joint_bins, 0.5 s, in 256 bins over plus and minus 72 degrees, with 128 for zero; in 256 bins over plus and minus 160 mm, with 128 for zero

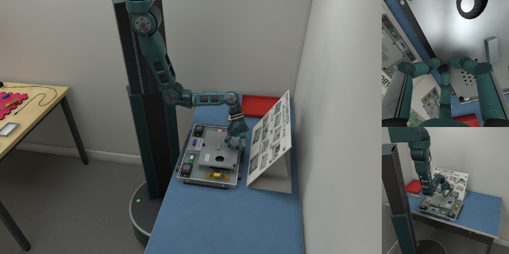R joints -66 7 85 -35 -73 -117, 286 317 71, 0 -1 -100, -99 -13 0, 23, tips 0 -20 152, 17 10 151, -17 10 152. Torso joints 825. Base. Camera 1258 -176 1043, -76 21 -62, 30 95 -5

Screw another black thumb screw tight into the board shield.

136 122 135 158 151 70 24 128 132 128 124 126 128 132 125 128 128 128 128 128
